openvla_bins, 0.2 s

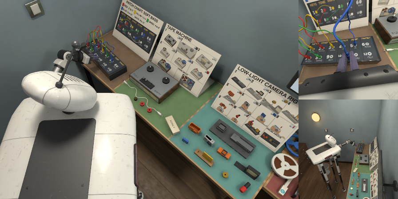R -347 -277 1417, 59 -13 80, 71 55 -44, 11. Base. Camera 1129, -1 -58 -82

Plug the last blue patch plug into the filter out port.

129 117 151 136 135 129 0 128 128 128
